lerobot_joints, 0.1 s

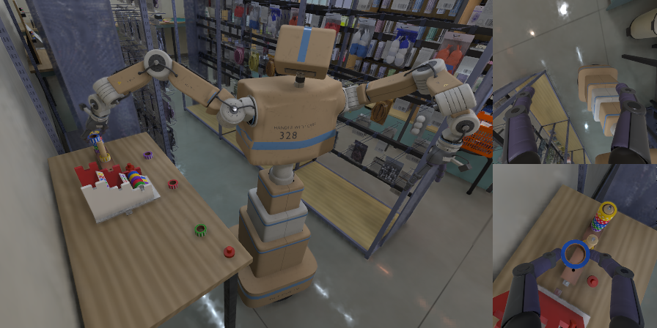R joints 42 138 -109 74 -40 12 -92, -256 -808 192, -41 -39 -82, -69 72 0, 38, tips 0 -27 146, 0 28 146. L joints 130 21 -126 75 -81 39 -134, 453 280 235, 0 0 -100, 0 -100 0, 126, tips 0 75 146, 0 -74 147. Torso joints 496. Base. Camera 830 -544 772, -74 31 -60, 35 93 5
{"right_j1.pos": 42.1, "right_j2.pos": 138.2, "right_j3.pos": -109.1, "right_j4.pos": 73.9, "right_j5.pos": -40.1, "right_j6.pos": 12.5, "right_j7.pos": -91.9, "right_grip.pos": 30, "right_thumb_x.pos": 0.0, "right_thumb_y.pos": -26.7, "right_thumb_z.pos": 145.8, "right_index_x.pos": 0.0, "right_index_y.pos": 27.7, "right_index_z.pos": 146.2, "left_j1.pos": 129.9, "left_j2.pos": 21.0, "left_j3.pos": -125.8, "left_j4.pos": 75.5, "left_j5.pos": -81.1, "left_j6.pos": 39.4, "left_j7.pos": -133.9, "left_grip.pos": 100, "left_thumb_x.pos": 0.0, "left_thumb_y.pos": 74.5, "left_thumb_z.pos": 146.0, "left_index_x.pos": 0.0, "left_index_y.pos": -74.0, "left_index_z.pos": 146.6, "t1.pos": 495.7, "forward.pos": 0.0, "left.pos": 0.0, "turn_left.pos": 0.0}

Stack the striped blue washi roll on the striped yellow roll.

{"right_j1.pos": 46.9, "right_j2.pos": 136.7, "right_j3.pos": -116.6, "right_j4.pos": 66.5, "right_j5.pos": -37.6, "right_j6.pos": 14.9, "right_j7.pos": -94.5, "right_grip.pos": 19, "right_thumb_x.pos": 0.0, "right_thumb_y.pos": -16.0, "right_thumb_z.pos": 142.8, "right_index_x.pos": 0.0, "right_index_y.pos": 11.8, "right_index_z.pos": 141.8, "left_j1.pos": 129.9, "left_j2.pos": 20.9, "left_j3.pos": -125.8, "left_j4.pos": 75.4, "left_j5.pos": -81.0, "left_j6.pos": 39.3, "left_j7.pos": -133.9, "left_grip.pos": 100, "left_thumb_x.pos": 0.0, "left_thumb_y.pos": 74.5, "left_thumb_z.pos": 146.0, "left_index_x.pos": 0.0, "left_index_y.pos": -74.0, "left_index_z.pos": 146.6, "t1.pos": 495.7, "forward.pos": 0.0, "left.pos": 0.0, "turn_left.pos": 0.0}
